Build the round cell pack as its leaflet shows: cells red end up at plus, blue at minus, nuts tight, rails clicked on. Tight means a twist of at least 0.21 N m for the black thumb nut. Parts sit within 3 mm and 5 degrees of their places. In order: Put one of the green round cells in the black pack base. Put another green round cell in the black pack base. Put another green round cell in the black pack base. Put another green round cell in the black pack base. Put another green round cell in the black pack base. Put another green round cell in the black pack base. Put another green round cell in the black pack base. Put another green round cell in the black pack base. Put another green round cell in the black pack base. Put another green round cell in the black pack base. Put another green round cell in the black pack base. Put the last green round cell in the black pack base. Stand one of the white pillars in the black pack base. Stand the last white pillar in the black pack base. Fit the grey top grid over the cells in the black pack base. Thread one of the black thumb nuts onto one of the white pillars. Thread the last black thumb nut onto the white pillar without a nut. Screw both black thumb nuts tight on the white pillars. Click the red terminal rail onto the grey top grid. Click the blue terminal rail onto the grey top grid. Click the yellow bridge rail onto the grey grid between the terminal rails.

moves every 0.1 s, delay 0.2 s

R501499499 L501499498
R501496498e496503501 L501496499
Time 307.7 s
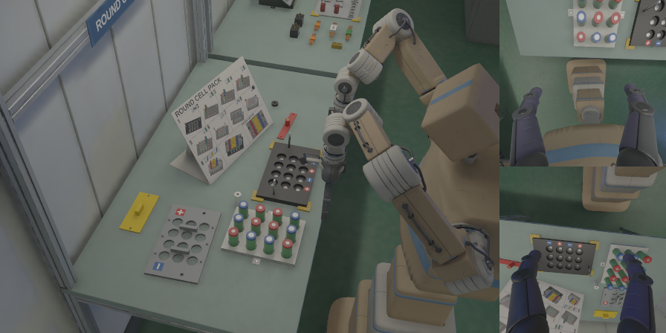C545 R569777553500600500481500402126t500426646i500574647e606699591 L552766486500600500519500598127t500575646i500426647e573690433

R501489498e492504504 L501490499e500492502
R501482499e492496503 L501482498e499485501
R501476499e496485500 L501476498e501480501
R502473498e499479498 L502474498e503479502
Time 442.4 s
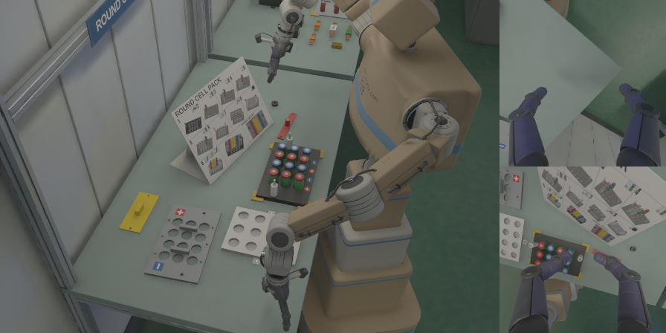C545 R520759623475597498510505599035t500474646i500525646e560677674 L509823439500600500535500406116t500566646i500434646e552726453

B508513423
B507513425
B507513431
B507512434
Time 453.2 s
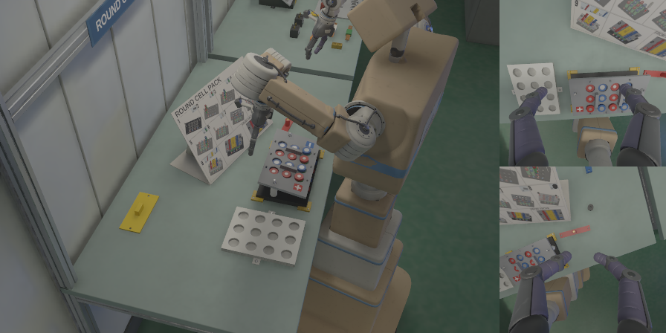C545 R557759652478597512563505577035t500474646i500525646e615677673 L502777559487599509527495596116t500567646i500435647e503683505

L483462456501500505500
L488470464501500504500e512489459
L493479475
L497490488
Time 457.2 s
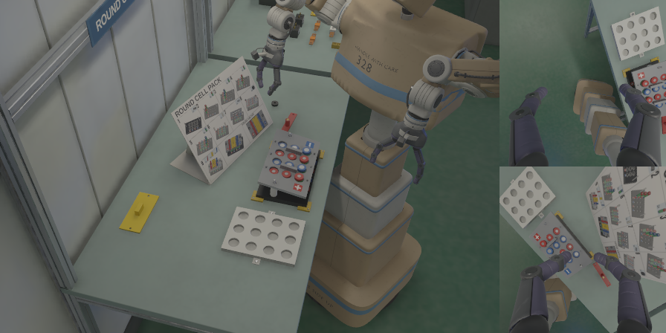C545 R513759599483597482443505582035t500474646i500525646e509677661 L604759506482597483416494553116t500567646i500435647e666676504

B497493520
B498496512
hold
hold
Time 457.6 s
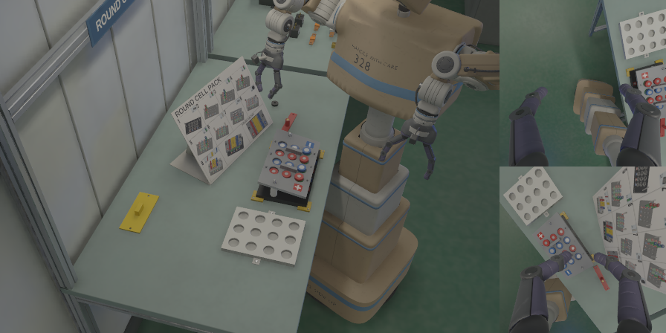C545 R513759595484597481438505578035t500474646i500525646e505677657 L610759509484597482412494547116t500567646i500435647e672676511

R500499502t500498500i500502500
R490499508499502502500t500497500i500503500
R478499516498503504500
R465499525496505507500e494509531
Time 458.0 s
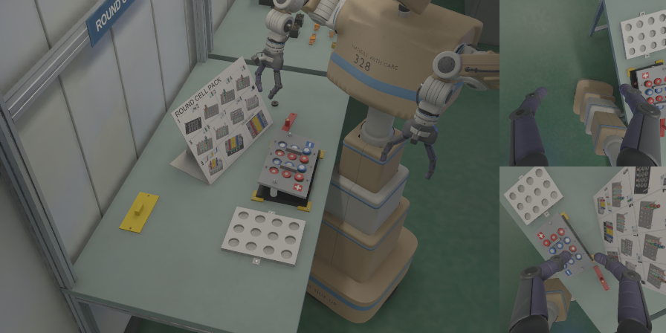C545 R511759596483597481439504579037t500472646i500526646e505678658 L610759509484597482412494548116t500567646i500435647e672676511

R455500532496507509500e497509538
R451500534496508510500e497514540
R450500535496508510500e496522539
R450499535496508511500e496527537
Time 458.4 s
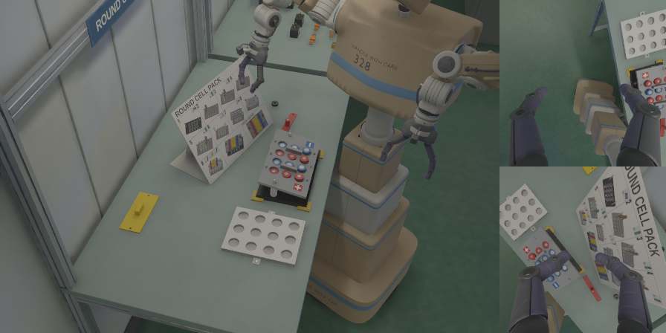C545 R489759610468592477447503585040t500471646i500528646e503683675 L610759509484597482412494548116t500567646i500435647e672676511

R448500535497508511500
R450502536498509510500
R451505539498510510500
R454509541499512509500
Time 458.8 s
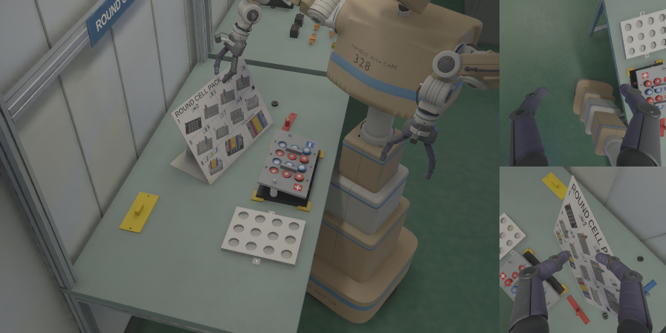C545 R467760625453586478458501591040t500471646i500528646e502697691 L610759509484597482412494548116t500567646i500435647e672676511

R458514543499513506500
R465520544500514503500
R469526546501516501500
R476530546501517498500
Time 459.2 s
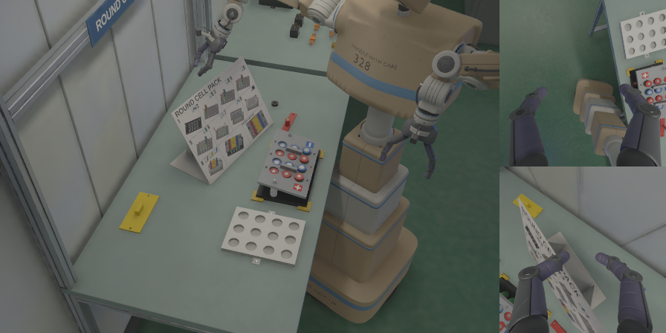C545 R451767642446583485473500596040t500471646i500528646e504712701 L610759509484597482412494548116t500567646i500435647e672676511

R483535547501518495500
R489539546500518493500
R493542543500516492500
R495546541499515492500
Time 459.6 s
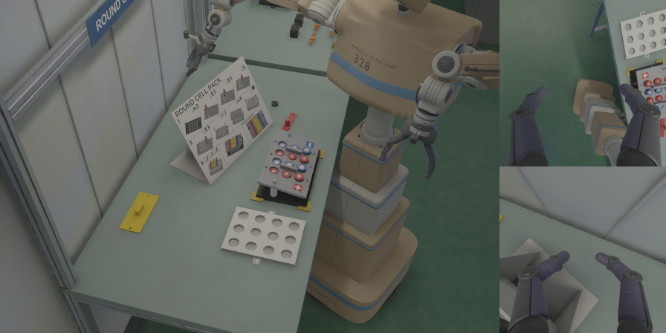C545 R442785664452588500501501600040t500471646i500528646e506721706 L610759509484597482412494548116t500567646i500435647e672676511

R497549538499514492500
R498549533499511492500
R499551530498509492500e489494485
R500554526498507492500e486503479 Le498500500
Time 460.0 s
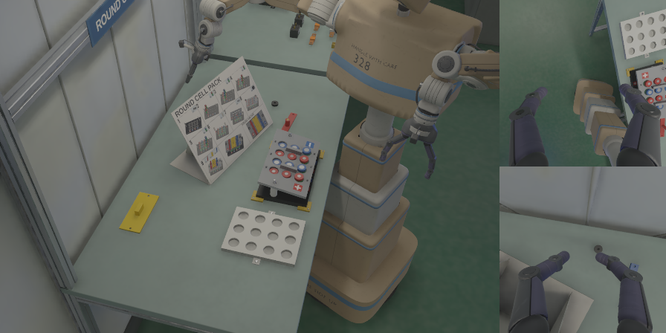C545 R440808680465594506520501598040t500471646i500528646e506722705 L610759509484597482412494548116t500567646i500435647e672676511

R501550520498505493500e486513476
R504552518498504492500e486518473
R505544513498502494500
R503518504499500498500
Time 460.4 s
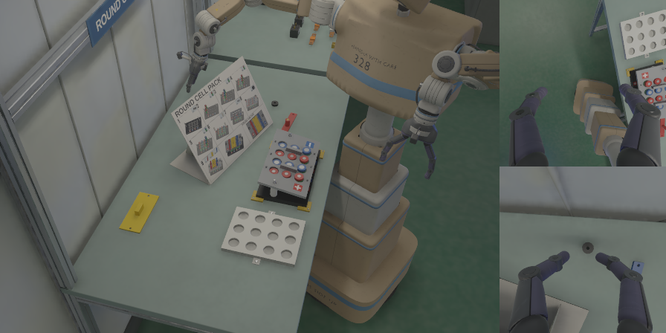C545 R441828688476597507526500596041t500471646i500528646e500725696 L610759509484597482412494548116t500567646i500435647e672676511

R502502501
hold
hold
hold
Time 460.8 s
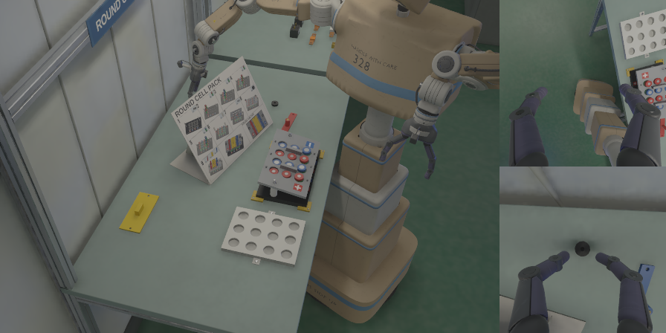C545 R441831688477597506526500597041t500471646i500528646e499727694 L610759509484597482412494548116t500567646i500435647e673676511

hold
R501498499
hold
R502498499
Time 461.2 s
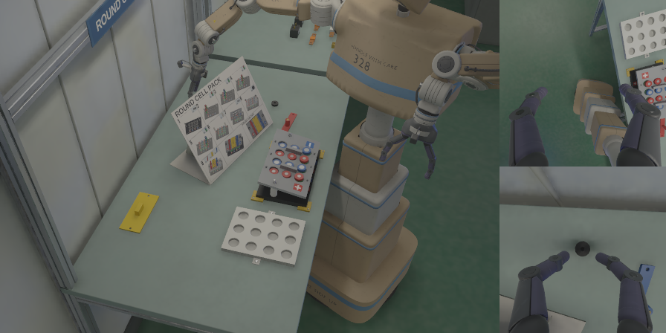C545 R441831688477597506526500597041t500471646i500528646e499727694 L610759509484597482412494548116t500567646i500435647e672676511

hold
hold
hold
R501498500500498500500
R501498501500495500500
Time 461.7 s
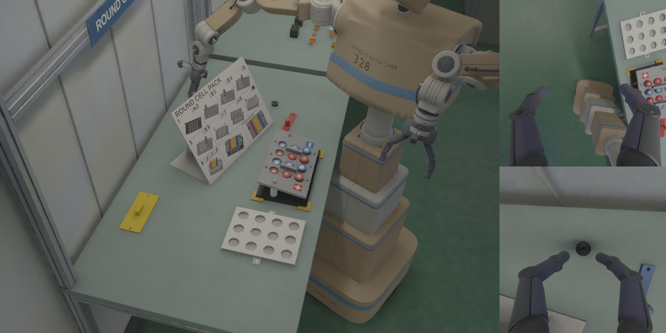C545 R441831688477597506526500597041t500471646i500528646e499727694 L610759509484597482412494548116t500567646i500435647e672676511

R502498501500491500500
R501500502500489501500
R499508502500492501500
R497515502500496500500
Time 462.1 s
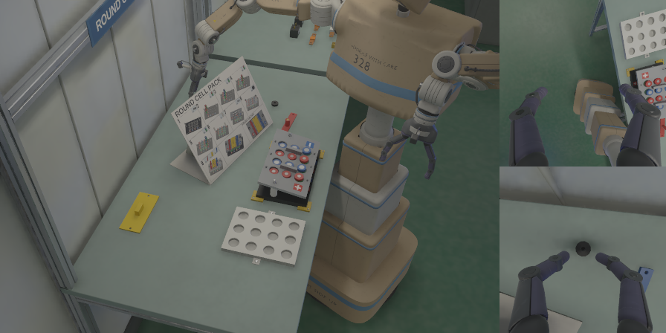C545 R441831688476597504516500599041t500471646i500528646e500727695 L610759509484597482412494548116t500567646i500435647e672676511

R497516500500498500500
R498512500
R500505500
R501500501
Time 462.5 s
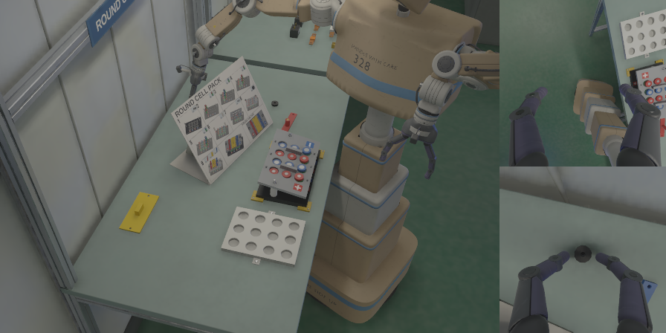C545 R439838688476597503510500599041t500471646i500528646e498732690 L610759509484597482412494548116t500567646i500435647e672676511

hold
hold
hold
hold
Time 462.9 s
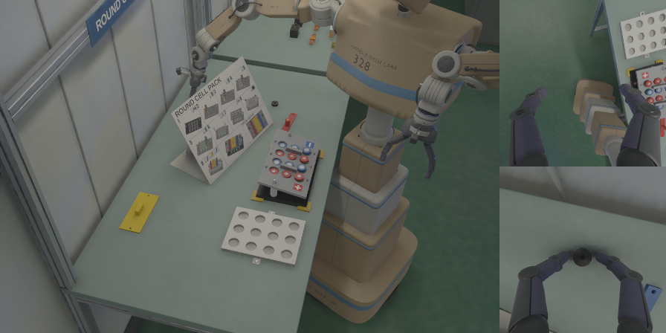C545 R439839689476597503511500599041t500471646i500528646e498732689 L610759509484597482412494548116t500567646i500435647e672676511

Rt500505500i500496500
hold
Ri500496500
Rt500504500i500496500
Rt500504500i500496500
Rt500504500i500496500
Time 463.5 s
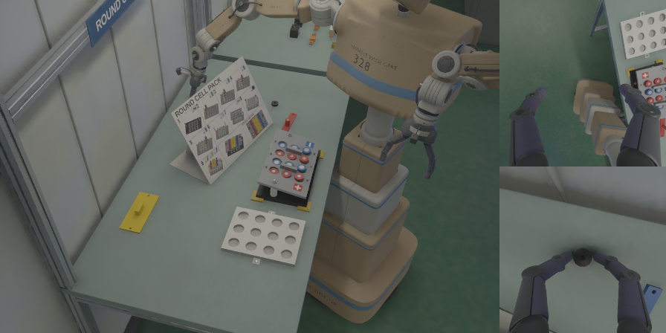C545 R439839689476597502511500599031t500476646i500524646e498732689 L610759509484597482412494548116t500567646i500435647e672676511

Rt500504500i500496500
Rt500501500i500499500
Rt500506498i500490497
Rt500512495i500481493
Rt500516493i500476490
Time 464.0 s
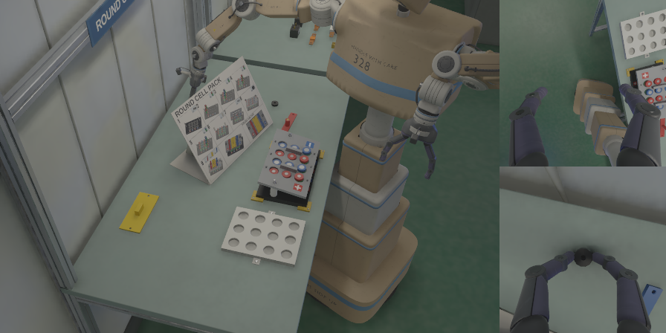C545 R439839689476597502511500599026t500479646i500522647e498732689 L610759509484597482412494548116t500567646i500435647e672676511

Rt500515494i500478491
R502491499t500516494i500477490
R502479498
R502467490500498500500t500515494
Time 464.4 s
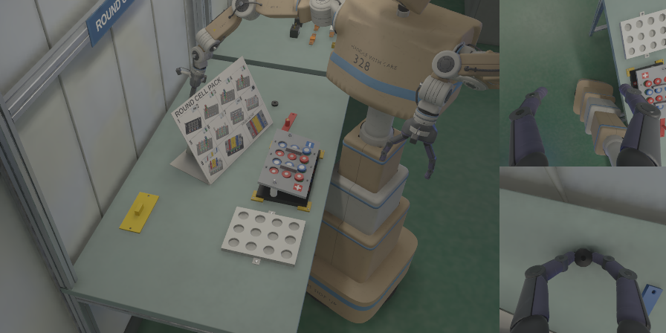C545 R439838689476597503510500599022t500481645i500520646e498732690 L610759509484597482412494548116t500567646i500435647e672676511

R503457475500497499500
R503453465501496498500
R503452461501495497500
R503451460501495497500
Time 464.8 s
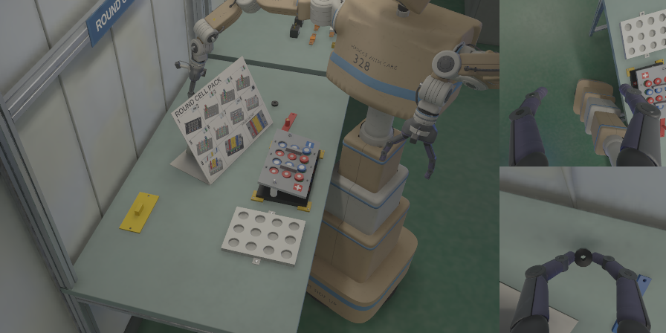C545 R439824681476597502507500600022t500481645i500520646e500724695 L610759509484597482412494548116t500567646i500435647e672676511

R504450459500495497500
R504450459500496497500
R504451460501496497500
R504451459501495497500
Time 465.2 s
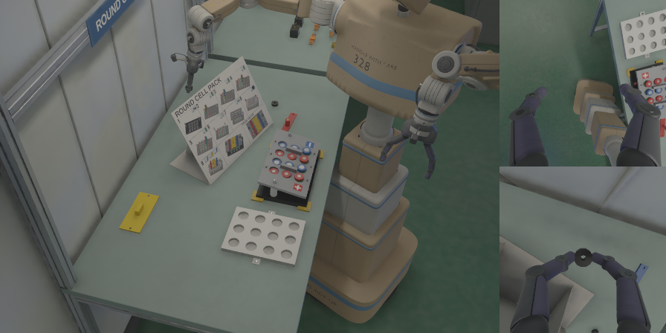C545 R440801662479598500499500600022t500481645i500520646e497718690 L610759509484597482412494548116t500567646i500435647e672676511

R504451458501495497500e492469462
R504451459501495497500e496461458
R504449460501496498500e499463455
R507452459501496498500e503467453
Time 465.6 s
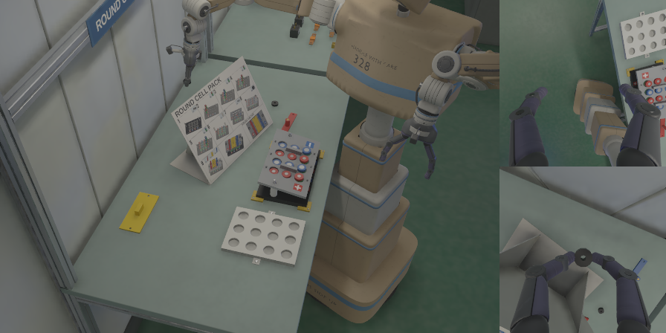C545 R441780644483599499491499600022t500481645i500520646e495705676 L610759509484597482412494548116t500567646i500435647e672676511

R511457457500495499500e507468455
R519464454499494500500e510472466
R529476454498494501500e509478480
R539492457498494502500e506487495
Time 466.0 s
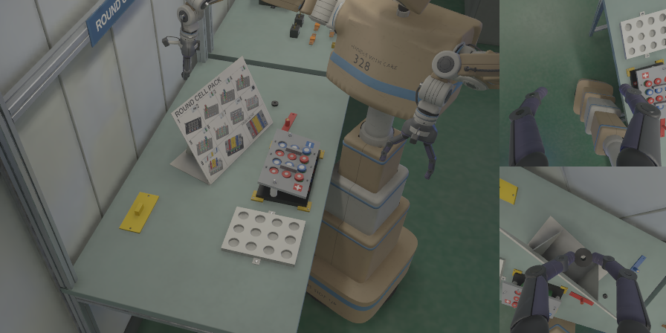C545 R445762625484599498484499599022t500481645i500520646e497691661 L610759509484597482412494548116t500567646i500435647e672676511

R546509463497495504500
R549522470495496504500
R549530475494496504500
R547534480494497504500
